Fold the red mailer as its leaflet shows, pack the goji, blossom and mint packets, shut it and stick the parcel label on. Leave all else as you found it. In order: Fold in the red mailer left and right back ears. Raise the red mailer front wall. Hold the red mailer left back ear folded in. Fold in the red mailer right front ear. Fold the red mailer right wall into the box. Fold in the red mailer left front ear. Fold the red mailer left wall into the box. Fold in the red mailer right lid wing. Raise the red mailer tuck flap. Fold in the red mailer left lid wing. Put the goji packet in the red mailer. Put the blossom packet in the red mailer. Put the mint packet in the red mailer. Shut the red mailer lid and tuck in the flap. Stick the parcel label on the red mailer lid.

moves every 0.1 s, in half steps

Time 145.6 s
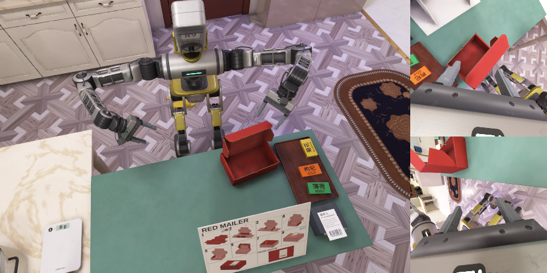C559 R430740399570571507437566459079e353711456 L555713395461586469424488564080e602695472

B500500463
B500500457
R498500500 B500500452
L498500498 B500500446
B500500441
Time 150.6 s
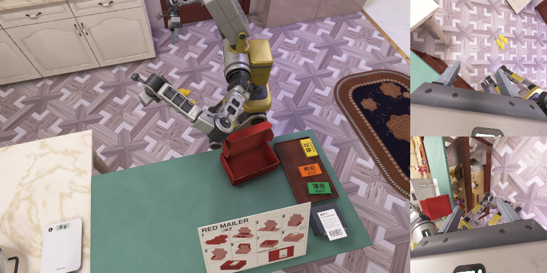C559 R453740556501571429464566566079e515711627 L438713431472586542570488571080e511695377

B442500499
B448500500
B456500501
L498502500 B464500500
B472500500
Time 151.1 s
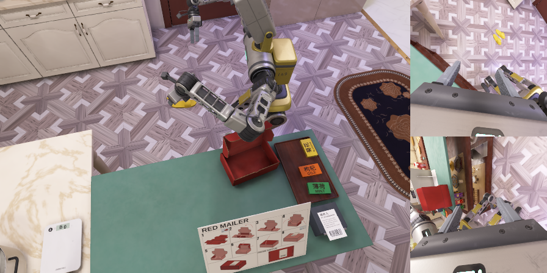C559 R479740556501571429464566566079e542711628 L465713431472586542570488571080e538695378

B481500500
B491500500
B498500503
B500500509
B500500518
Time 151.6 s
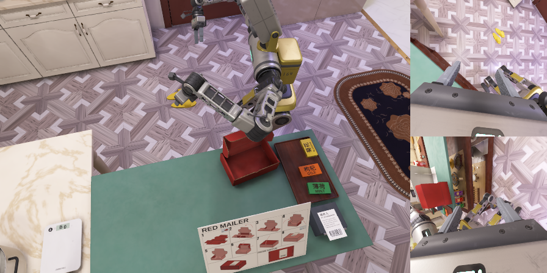C559 R484740556502571429464566566079e546711627 L470713431472586542569488571080e544695377

B500500526
R500500498 B500500535
L500500498 B500500543
B499500550
L502500498 B499500556
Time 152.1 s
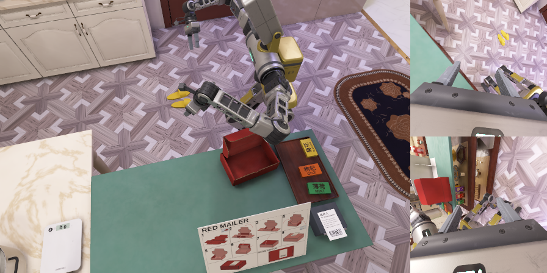C559 R477740541512571430455566560079e528711621 L481713415466586537558488580080e562695374

B500500562
R500500498 B500500568
B500500573
B500500576
B500500579
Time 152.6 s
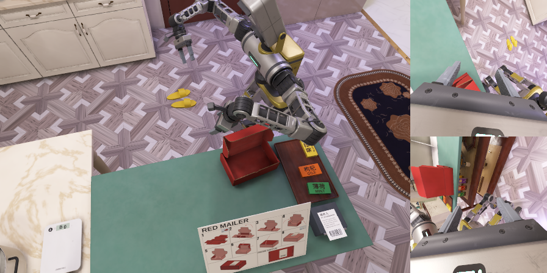C559 R470740513530571436441566546079e499711604 L507713393458586527536488593080e596696373

L500500500 B500500581
B500500583
B500500583
B500500582
B500500580
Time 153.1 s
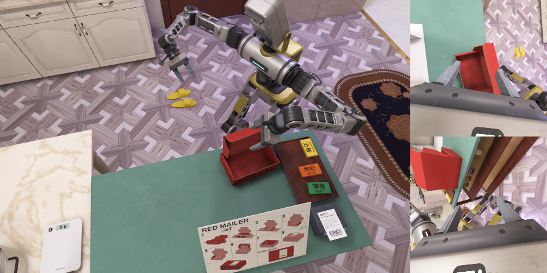C559 R472740479548571448430566526079e471711574 L543713375451586513506488599080e634696384

B500500578
B500500575
B500500570
B500500565
B500500560
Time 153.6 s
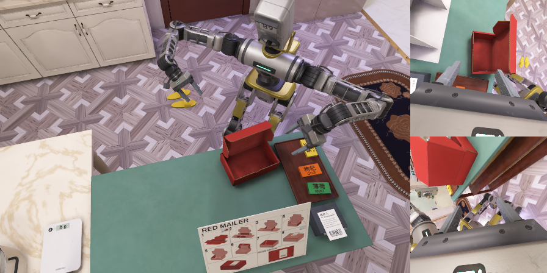C559 R481740452559571462426566507079e455711542 L576713370450586500481488597080e664696403

B500500553
B500500546
L498500500 B500500539
R498500502 B500500531
B500500522
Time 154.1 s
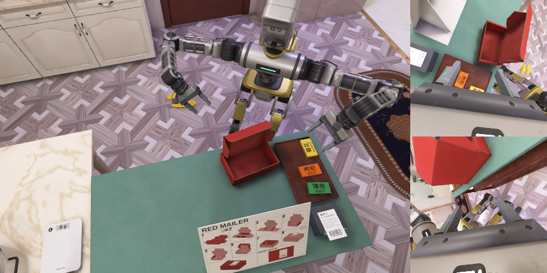C559 R491740435565571473426566493079e450711521 L600713372450586491463488592080e678696419

L498500500 B500500514
hold
L498500500
hold
hold
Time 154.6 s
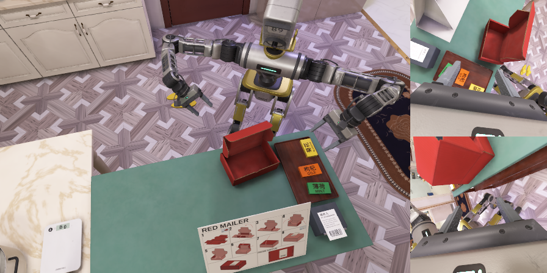C559 R493740433566571475426566491079e450711518 L603713373451586490460488591080e680695421

hold
L512552502500506488500
L527602502503510477500
L533622501504512473500
L533620503502514471500
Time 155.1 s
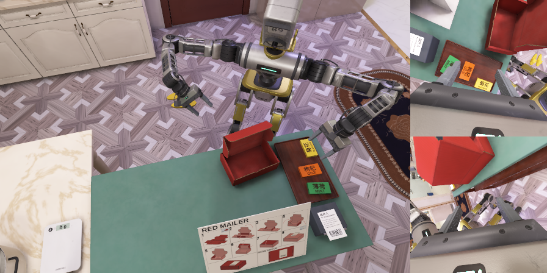C559 R493740433566571475426566491079e450711518 L608730373462592494465492593080e681700421

L531620503502514471500e501518496
L533620503502514471500e497516492
L533620503502514471500e494518489
L533620503502512471500e490516485
L533618501502512473500
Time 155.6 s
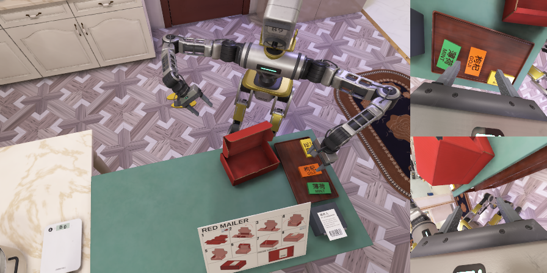C559 R493740433566571475426566491079e450711518 L616763374488599499476498597080e680705418

L531608501502512475500
L518566501502508484500
L506522501
hold
hold
hold
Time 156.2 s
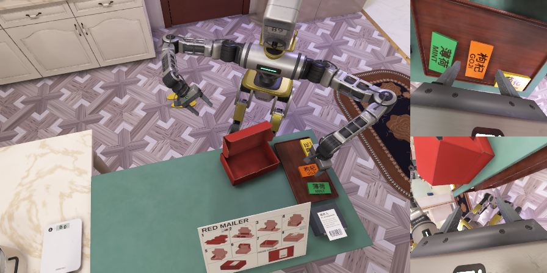C559 R493740433566571475426566491079e450711518 L621778374500600500482500598080e678708415

hold
L498498500
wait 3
L504524499
L506548497
L504552497
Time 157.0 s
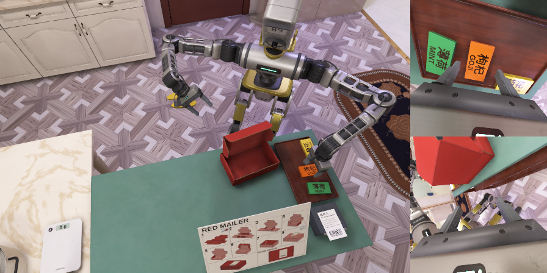C559 R493740433566571475426566491079e450711518 L621783374500600500482500598080e677709415

L502540500
L500530502
L500524500
L500514498
hold
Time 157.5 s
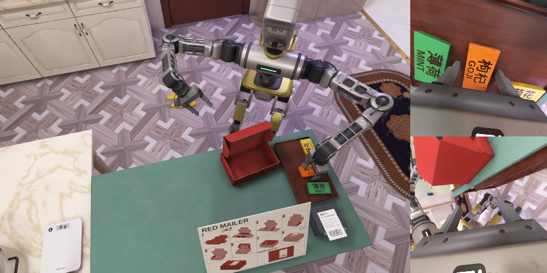C559 R493740433566571475426566491079e450711518 L621791374500600500482500598080e676711413

hold
L500500500500500500467
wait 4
L500500500500500500492
hold
hold
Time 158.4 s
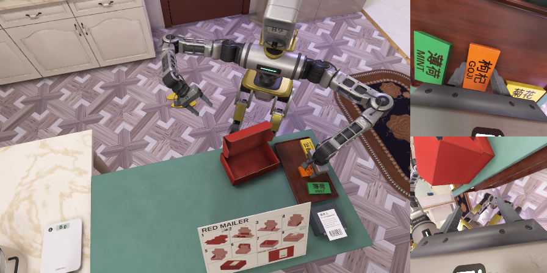C559 R493740433566571475426566491079e450711518 L621791374500600500482500598053e676711413

hold
hold
L500450500e505478507
L496400501
L478384503502498500500
L456400505504494499500
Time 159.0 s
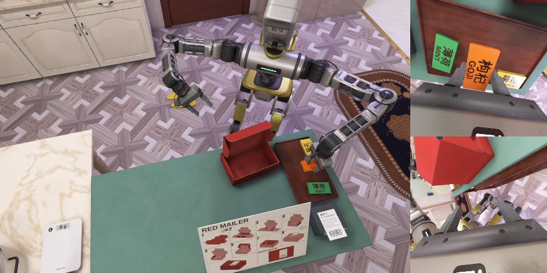C559 R493740433566571475426566491079e450711518 L618772374500600501480499598053e677706415

L422432504504490501500
L396466508504486501500
L382486510506482501500e411472449
L380492508506482501500e406476454
L380496508505486503500e403484460
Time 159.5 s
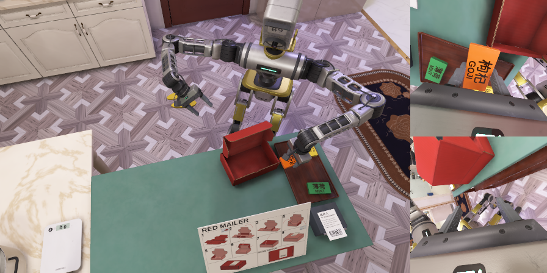C559 R493740433566571475426566491079e450711518 L592764376499600505468495595053e658698403

L380500508503490504500
L380504508500494502500
L380508508
L380510506
L390510507500500502500
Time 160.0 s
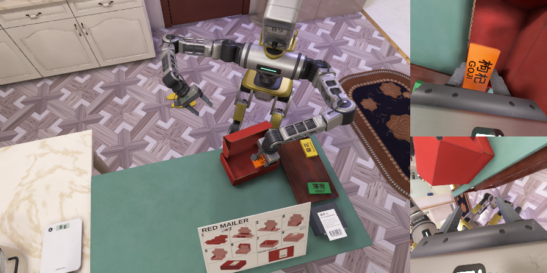C559 R493740433566571475426566491079e450711518 L557766378498600507463493593053e629699397

L432508504
L478502499
hold
hold
L500500500
hold
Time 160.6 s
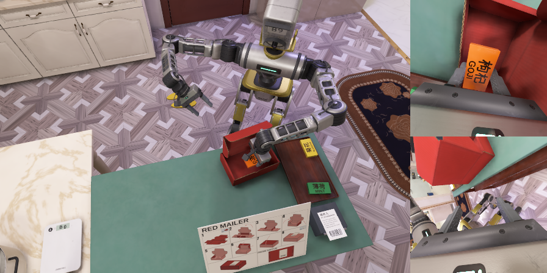C559 R493740433566571475426566491079e450711518 L551766379497600507463493593053e621700397

L500514502
L499538506
L498558510
L496562511
L495564507e490524498
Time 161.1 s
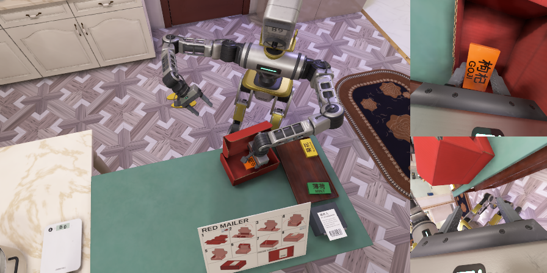C559 R493740433566571475426566491079e450711518 L550777381497600507463493593053e619705396

L499566504
L500558500
L500540500
L500520500500500500515
L500508500
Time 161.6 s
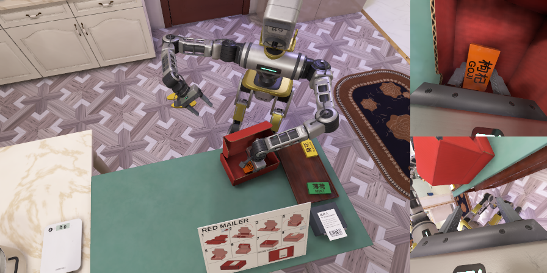C559 R493740433566571475426566491079e450711518 L550790381497600507463493593062e617711396

hold
hold
hold
hold
L502448498
L505400495
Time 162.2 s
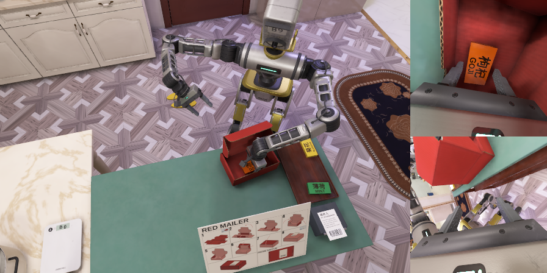C559 R493740432566571475426566491079e450711518 L550783381497600507463493593068e618709396

L525386494
L553404492
L583436489
L608468490500498498500
L619486496500488498500e608484520
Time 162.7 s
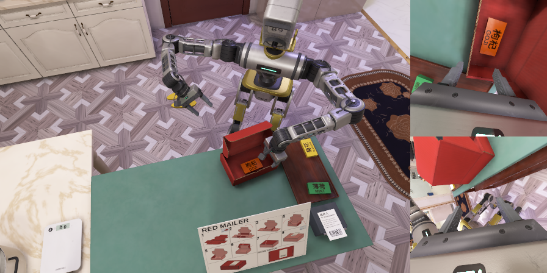C559 R493740433566571475426566491079e450711518 L570764378497600506462493592068e637698397

L619492508500474498504
L611496527500454498500
L604500543499436496500
L595502554499424496500
L590502557499420496505
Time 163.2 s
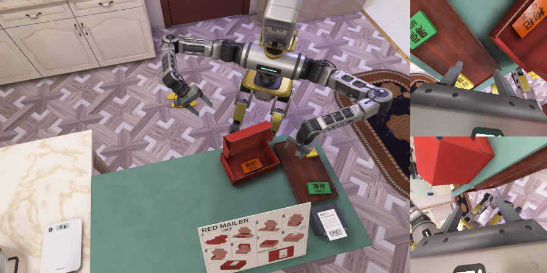C559 R493740433566571475426567491079e450711518 L599764388496600503420495560077e666697408

L588502557499420494500e584514560
L588504557501420494500e583524566
L588506559499418496500e580542575
L585516556499422494503e572552576
L563550543499440496500e550556559
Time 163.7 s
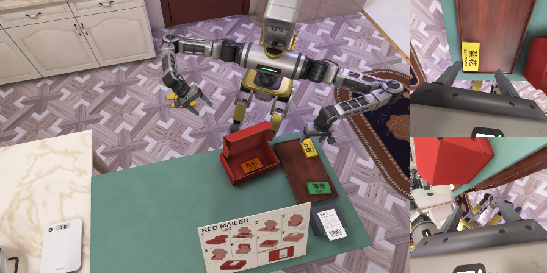C559 R493740433566571475426566491079e450711518 L622766403499600500400499493080e688707427

L538578526502462498500e530548536
L520558513502482498500
L507520505
hold
hold
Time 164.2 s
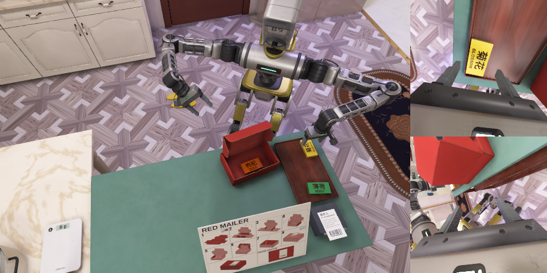C559 R493740433566571475426566491079e450711518 L625776406500600500402500481080e692713432

L502526500
L502550500
L502550502
L500540502
L500530500
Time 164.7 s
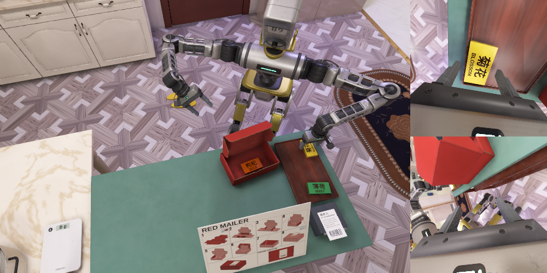C559 R493740433566571475426566491079e450711518 L626787406500600500402500481080e691714431

L500524500
hold
L500504500
hold
L500500500500500500467
hold
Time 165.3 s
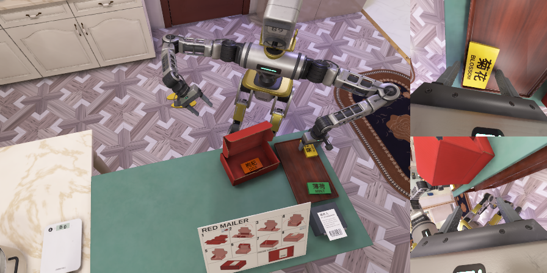C559 R493740433566571475426566491079e450711518 L625789406500600500402500481078e691715430

hold
hold
hold
hold
hold
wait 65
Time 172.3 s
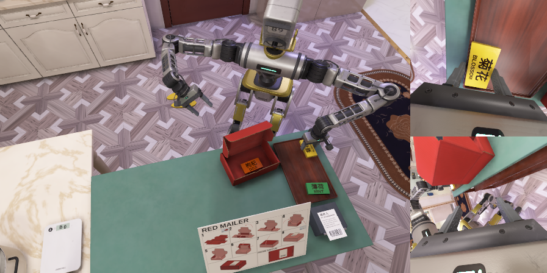C559 R493740433566571475426566491079e450711518 L626789406499600500402500480058e691715430

L500448500
L495396497500504500500
L480382487500520500500
L457400472500538500500
L434438455502558502500
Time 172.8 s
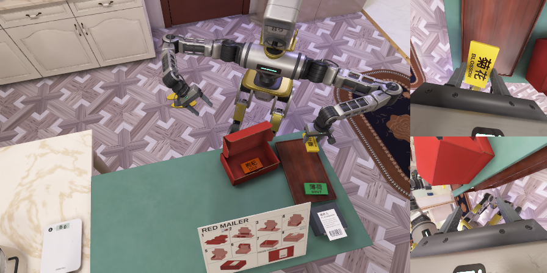C559 R493740433566571475426566491079e450711518 L621767403499600500400499495054e689710428

L417474444503574504500
L408494439503582504492
L406498440501584504500
L408498439501582506500
L406498440501580506500
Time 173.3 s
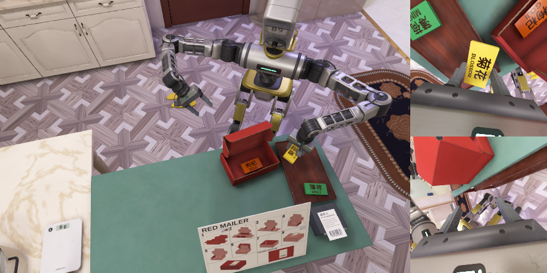C559 R493740433566571475426566491079e450711518 L595763386498600505428495569053e667701408

L398500445501576506500
L390502454501566504500
L382506472500542502500
L377510489500520502500e383502475
L375514501498508502500e380502486
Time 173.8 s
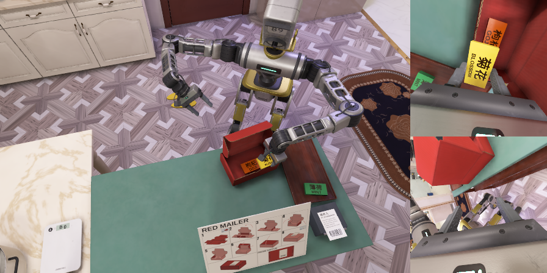C559 R493740433566571475426566491079e450711518 L564765378498600507463492593053e636702397

L384512506
L428508505
L476502500
hold
hold
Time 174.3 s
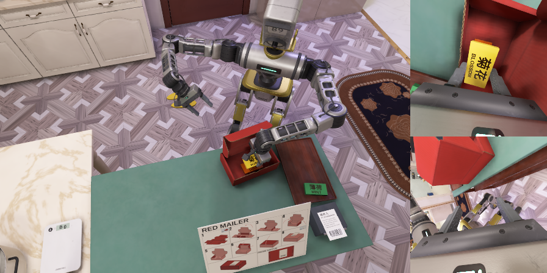C559 R493740433566571475426566491079e450711518 L551766379497600507463493593053e621703396

L500502500
hold
hold
L500502500
hold
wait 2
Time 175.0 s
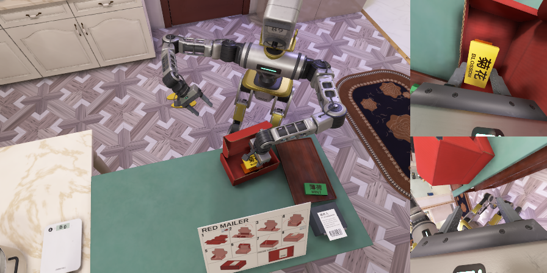C559 R493740433566571475426566491079e450711518 L551767379497600506463493593053e621703396

L497530509
L494560515
L496574513
L499566504
L500550500
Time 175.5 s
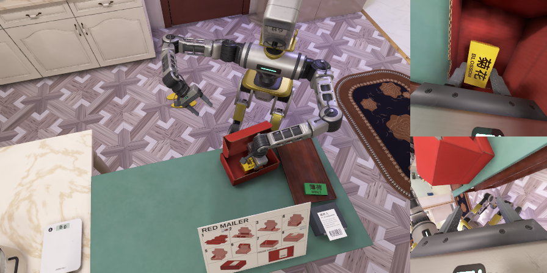C559 R493740433566571475426566491079e450711518 L550780381497600507463493593053e620710395

L500530500500500500515
L500514500
L500506500
hold
hold
hold
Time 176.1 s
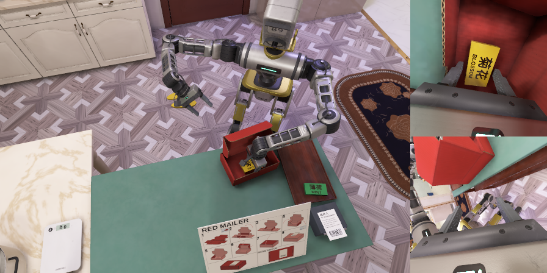C559 R493740433566571475426566491079e450711518 L550785381498600507463493593068e619712395

hold
hold
L500498500
hold
L500498500
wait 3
L502452498
